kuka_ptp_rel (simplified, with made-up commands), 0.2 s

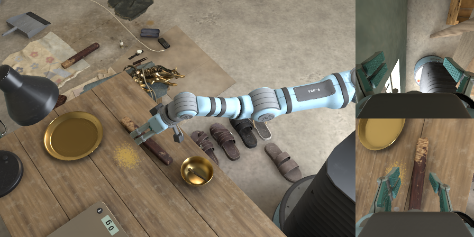R joints 72 32 34 -7 -77 54, 570 -588 818, 33 -48 -81, -94 -22 -26, 66. L joints 68 6 46 0 -114 0, 548 268 766, 0 4 -100, 9 -100 -4, 120. Torso joints 138. Camera 898 -8 1796, -37 -46 -81, -78 62 0

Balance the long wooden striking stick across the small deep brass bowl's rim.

R: PTP_REL {A1 -0.16, A2 0.01, A3 0.08, A4 0.06, A5 0.06, A6 0.05}
